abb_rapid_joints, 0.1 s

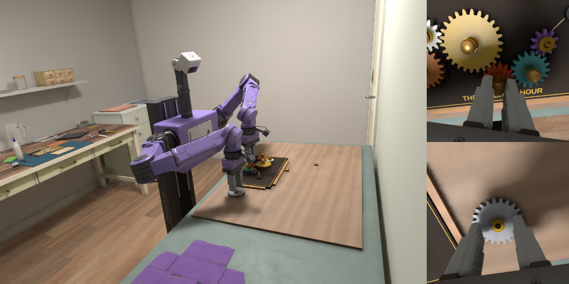R joints 92 58 101 110 -40 -127 -82, 470 -237 846, 0 0 -100, -1 -100 0, 38. L joints 137 11 60 100 -21 -83 -97, 418 -13 870, 0 0 -100, -16 -99 0, 16. Torso joints 557. Base. Camera 1012 -1064 1356, -58 76 -31, 81 57 -11
T_ROB_R: MoveAbsJ [91.8,58.5,101.3,110.1,-39.6,-126.9,-82.2], vmax, fine, tool0;
T_ROB_R: g_MoveTo 37.8;
T_ROB_L: MoveAbsJ [136.7,11.1,60.3,100.3,-21.3,-83.0,-97.1], vmax, fine, tool0;
T_ROB_L: g_MoveTo 16.0;
Set_torso [557.1];
Set_base [0.0,0.0,0.0];

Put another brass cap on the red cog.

T_ROB_R: MoveAbsJ [91.5,58.5,101.3,110.3,-40.0,-126.6,-82.3], vmax, fine, tool0;
T_ROB_L: MoveAbsJ [136.6,11.1,60.2,100.4,-21.5,-82.8,-97.1], vmax, fine, tool0;
T_ROB_L: g_MoveTo 0.0;
